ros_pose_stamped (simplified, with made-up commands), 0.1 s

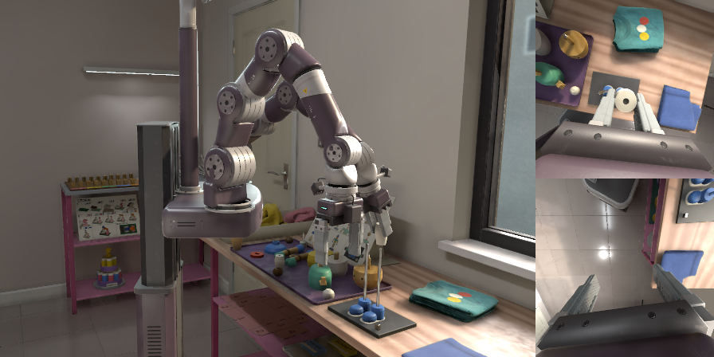R 303 -396 287, 0 0 -100, 81 58 0, 94. L 476 -123 271, 36 19 -91, 47 -88 0, 35. Base. Camera 92 -1397 606, 5 99 -15, 100 -5 1
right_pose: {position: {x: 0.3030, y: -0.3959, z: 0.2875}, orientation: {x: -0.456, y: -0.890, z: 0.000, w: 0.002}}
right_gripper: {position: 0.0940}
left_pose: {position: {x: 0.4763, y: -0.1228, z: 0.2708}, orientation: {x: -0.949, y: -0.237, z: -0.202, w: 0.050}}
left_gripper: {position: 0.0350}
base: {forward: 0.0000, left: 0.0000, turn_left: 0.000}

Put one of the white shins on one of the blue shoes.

left_pose: {position: {x: 0.4758, y: -0.1224, z: 0.2668}, orientation: {x: -0.949, y: -0.237, z: -0.202, w: 0.050}}
left_gripper: {position: 0.0000}
